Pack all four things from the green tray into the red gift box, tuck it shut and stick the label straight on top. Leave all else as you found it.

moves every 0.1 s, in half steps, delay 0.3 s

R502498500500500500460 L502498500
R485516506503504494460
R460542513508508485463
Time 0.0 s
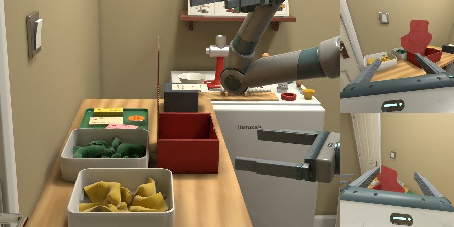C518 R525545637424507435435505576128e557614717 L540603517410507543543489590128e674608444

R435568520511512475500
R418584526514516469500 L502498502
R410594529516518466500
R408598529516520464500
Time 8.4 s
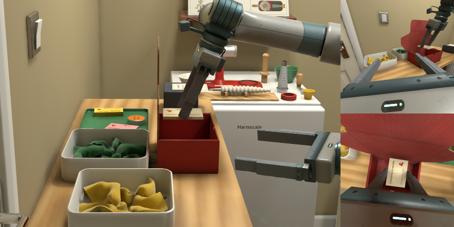C518 R508609590463593499496500600069e537562674 L540603516410507543543489590128e674608444

hold
R502498502500502500500
R502504502
R502526502
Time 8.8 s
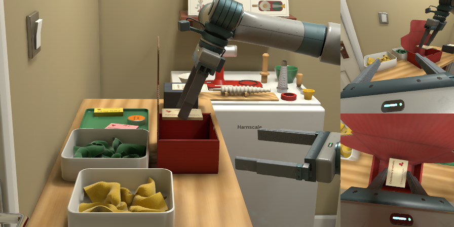C518 R508608589462593498496500600069e537562674 L540603517410507544543489590128e674608444

R502556502
R502586502
R502602502
R502598504
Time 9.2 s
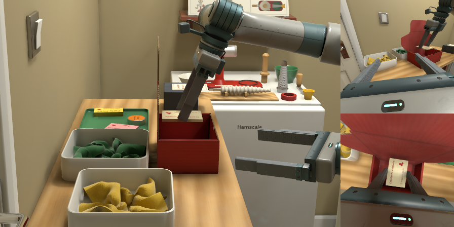C518 R508612589462593499497500600069e537564674 L541603517410507544543489590128e674608444

R502584504
R504564502
R504550502
R502530502
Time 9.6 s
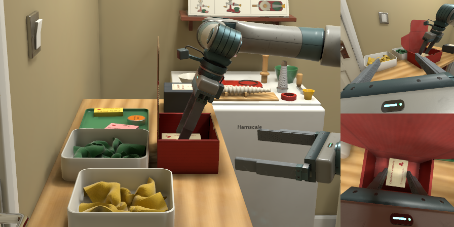C518 R508630589462593499497500600069e536574675 L540603517410507544543489590128e674608444

R502514502500498500515
hold
hold
hold
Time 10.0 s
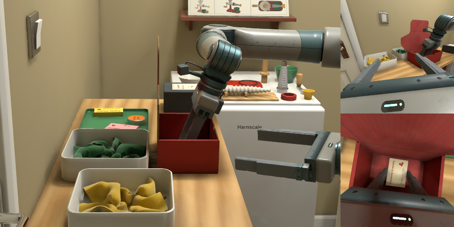C518 R508635589462593499496500600084e536578675 L540603517410507544543489590128e674608444

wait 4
R502498504
hold
hold
hold
R500472502e500480498
R500444502
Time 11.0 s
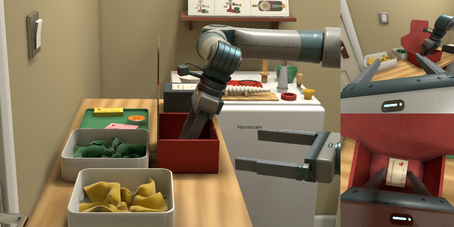C518 R508635589462593499496500600084e536578675 L540603517410507544543489590128e674608444

R500406502
R503386504500500500515
R508378517500496500500
R514386534500492500500
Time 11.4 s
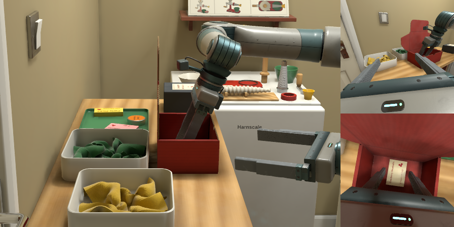C518 R508628589462593499496500600084e536573675 L540603517410507544543489590128e674608444

R526420568500482500500
R533456597500472500500
R524486618500462500500
R507500624500452498500
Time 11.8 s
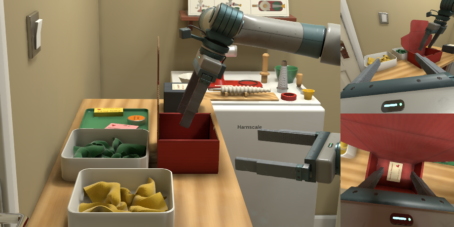C518 R509609594462593497491500600099e538564680 L540603516410507544543489590128e674608444

R483506621500446498500e555530646
R462510612500440498500e557530628
R443510604500438498500e555530609
R432512598502438500500
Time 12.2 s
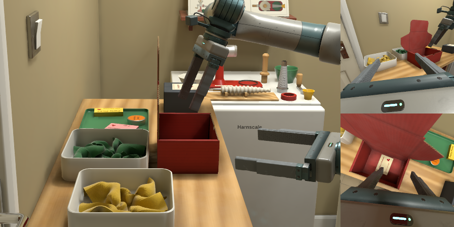C518 R511608614465593487466500594099e545567704 L540603517410507544543489590128e674608444

R422514593500436500500
R417514587500436500500
R412514578500436500500
R405516565502438502500
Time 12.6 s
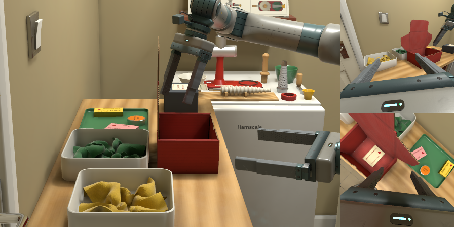C518 R498611632474593475432500573099e553572720 L540603517410507544543489590128e674608444

R396518542502440502500
R391520517502444502500
R401518488500454502500
R417516468502468502500
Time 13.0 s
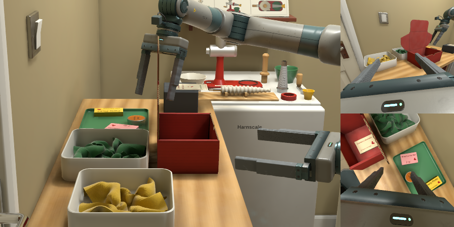C518 R482614642485593467410501544099e553575721 L540603517410507543543489590128e674608444

R449510470502482502500
hold
R495498493
hold
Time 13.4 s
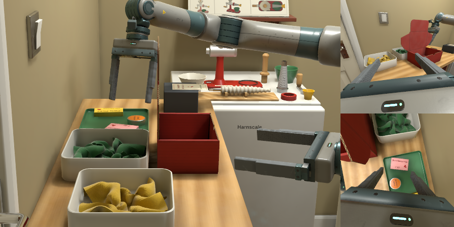C518 R469617639491593465404501527099e545575707 L540603517410507543543489590128e674608444

hold
hold
hold
hold
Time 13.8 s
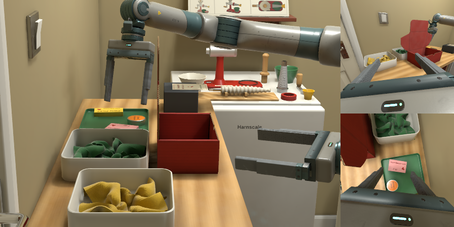C518 R468617638491593465404500527099e545575705 L540603517410507543543489590128e674608444

R502498498
hold
R502498498
hold
hold
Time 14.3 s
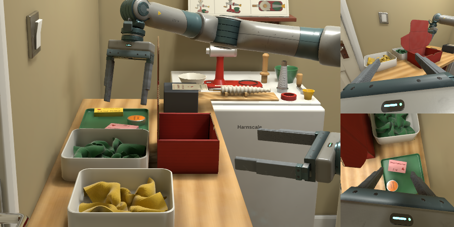C518 R468617638490593465404500527099e544575705 L540603517410507544543489590128e674608444

R501518492
R498538486
R497558477
R495564477
R495562477
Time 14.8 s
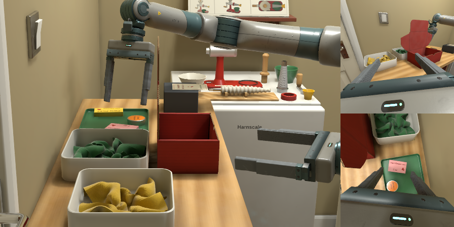C518 R468618637490593465404500527099e544577705 L540603517410507544543489590128e674608444

R496554481
R498546484
R498536486
R499524490
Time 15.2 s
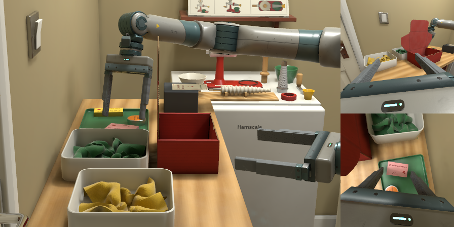C518 R467630632491593465404500527099e543582702 L540603517410507543543489590128e674608444

hold
hold
R502498500500502500497
hold
